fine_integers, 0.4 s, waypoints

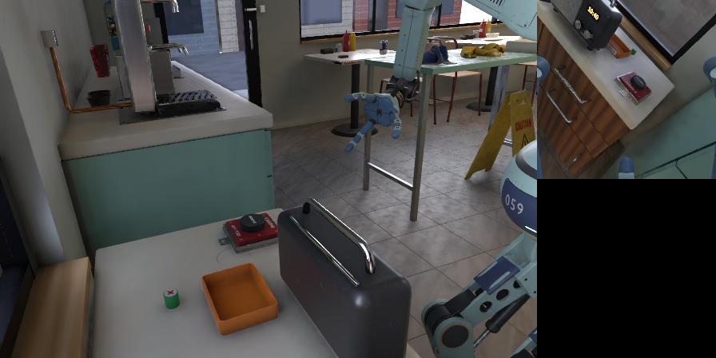R 270 -288 186, 72 66 -22, 69 -72 8, 142, tips 0 -82 147, 71 41 147, -71 41 147. Base. Camera 631 620 458, -11 -92 -39, -99 15 -6
26955,-28755,18577,-19908,-8805,-16533,14210,0,-8182,14668,7071,4075,14675,-7072,4075,14675,0,0,0

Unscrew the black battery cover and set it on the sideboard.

26907,-28739,18585,-19910,-8805,-16536,14210,0,-8180,14669,7071,4075,14675,-7071,4074,14675,8666,3847,-18
